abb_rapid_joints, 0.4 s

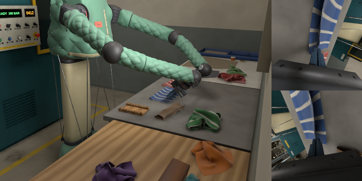R joints 72 25 -95 70 111 -105 -44, 764 -113 840, -72 -1 -70, 70 1 -72, 2. L joints 71 25 -93 69 110 -106 -43, 764 113 840, -72 0 -69, -69 0 72, 2. Torso joints 756. Base. Camera 1350 -1549 1393, -47 82 -32, 86 51 2
T_ROB_R: MoveAbsJ [72.3,24.8,-94.9,69.6,111.0,-105.2,-43.9], vmax, fine, tool0;
T_ROB_R: g_MoveTo 2.0;
T_ROB_L: MoveAbsJ [71.2,24.9,-93.0,69.5,110.1,-106.2,-43.2], vmax, fine, tool0;
T_ROB_L: g_MoveTo 1.8;
Set_torso [756.0];
Set_base [0.0,0.0,0.0];

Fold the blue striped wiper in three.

T_ROB_R: MoveAbsJ [72.2,24.1,-94.9,68.4,110.8,-105.5,-44.4], vmax, fine, tool0;
T_ROB_R: g_MoveTo 4.6;
T_ROB_L: MoveAbsJ [71.2,24.4,-93.0,68.2,110.0,-106.5,-44.0], vmax, fine, tool0;
T_ROB_L: g_MoveTo 0.0;
